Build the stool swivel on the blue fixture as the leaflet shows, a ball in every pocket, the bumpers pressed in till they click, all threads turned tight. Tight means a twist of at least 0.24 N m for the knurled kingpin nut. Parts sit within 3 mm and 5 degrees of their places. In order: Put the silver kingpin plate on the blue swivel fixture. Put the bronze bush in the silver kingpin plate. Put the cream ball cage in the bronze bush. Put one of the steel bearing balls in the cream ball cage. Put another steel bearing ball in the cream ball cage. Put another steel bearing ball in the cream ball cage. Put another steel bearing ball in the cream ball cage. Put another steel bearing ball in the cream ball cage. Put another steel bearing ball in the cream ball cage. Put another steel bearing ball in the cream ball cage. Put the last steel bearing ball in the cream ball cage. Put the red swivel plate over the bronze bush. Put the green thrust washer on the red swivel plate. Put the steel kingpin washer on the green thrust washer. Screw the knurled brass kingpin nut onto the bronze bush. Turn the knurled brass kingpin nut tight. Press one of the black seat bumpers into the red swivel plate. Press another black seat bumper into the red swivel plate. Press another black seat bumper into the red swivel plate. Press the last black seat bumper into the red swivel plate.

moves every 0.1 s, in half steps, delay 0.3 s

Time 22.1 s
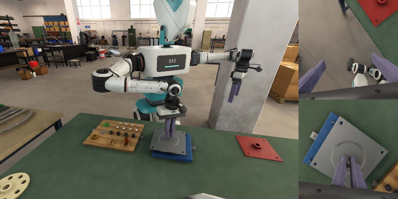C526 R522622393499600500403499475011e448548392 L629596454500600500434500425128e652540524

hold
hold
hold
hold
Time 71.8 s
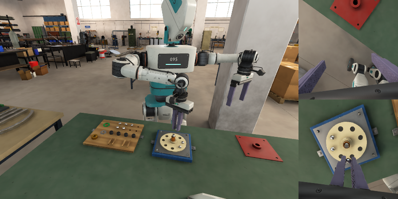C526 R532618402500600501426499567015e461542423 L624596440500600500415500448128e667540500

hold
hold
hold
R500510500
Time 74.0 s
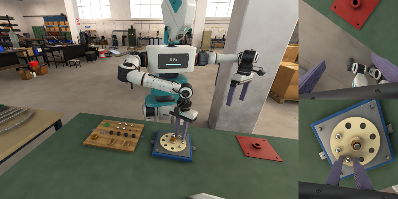C526 R536627400500600500426500567028e466547423 L624596440500600500415500448128e667540500

R418490539e414486518
R404508547e402490527
R398516548
R398516548
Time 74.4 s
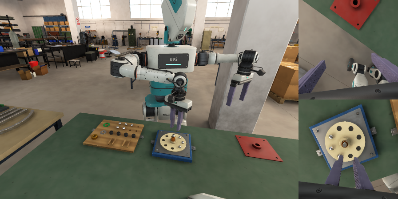C526 R527617404500600500426501567028e457541424 L624596440500600500415500448128e667540500

R397518550
R397518550
R397518550
R397518550e416506578
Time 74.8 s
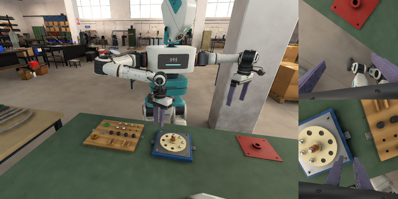C526 R505620415501600499426501567028e435541431 L624596440500600500415500448128e667541500

R398518548e419504587
R406516544
R421514538
R447508526
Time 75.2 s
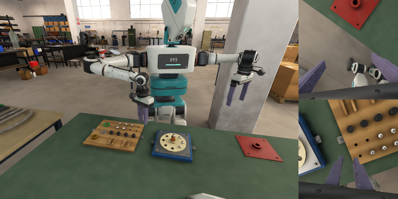C526 R483623425501600500426501567028e415543447 L624596440500600500415500448128e667541500

R477504512
hold
R500500500
hold
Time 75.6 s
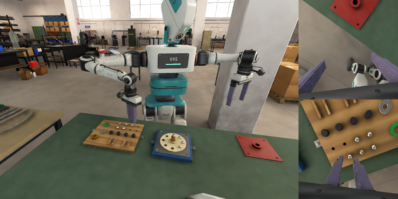C526 R468626432501600500426501567028e402544465 L624596440500600500415500448128e667540500

R500510500
R498530499
R497540501
R497536501
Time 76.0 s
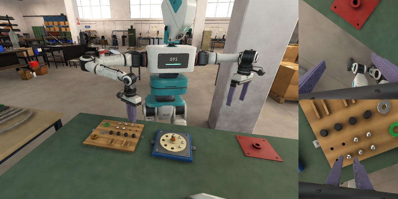C526 R468626432500600500426500567028e402544465 L624596440500600500415500448128e667540500

R500524500
hold
R501502498
hold
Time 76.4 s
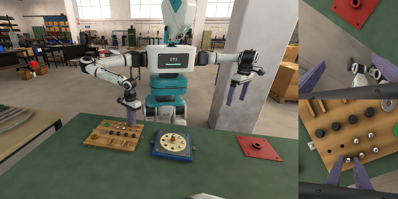C526 R468633433500600500426500567028e402546464 L624596440500600500415500448128e667540500

R500500500
R500500500500500500485
hold
hold
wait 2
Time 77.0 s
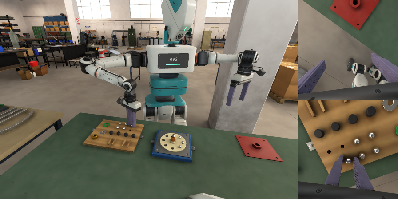C526 R468634432500600500426500567028e402547464 L624596440500600500415500448128e667540500

hold
R504488498
R509470494
R525464478
R548474456e538486437
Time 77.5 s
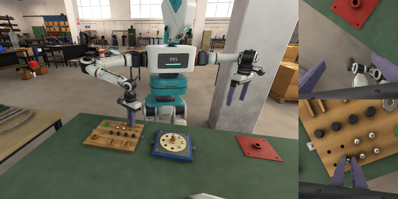C526 R468634432500600500426500567015e402547464 L624596440500600500415500448128e667540500

R567486435e556488415
R576492429e568494415
R578492428e576496420
R577492427e575496431
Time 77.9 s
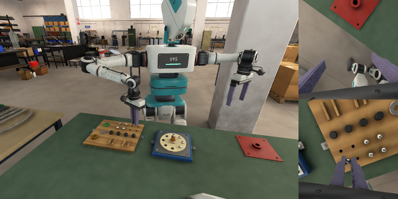C526 R475628425500600500426500567015e406545457 L624596440500600500415500448128e667540500

R578494426e579496438
R580496427e584504443
R580496427e583506452
R577496427e586502458
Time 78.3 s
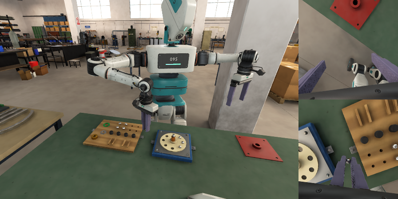C526 R492626410500600501426499567015e423543439 L624596440500600500415500448128e667540500

R577498427
R577498427
R567500435
R549504450
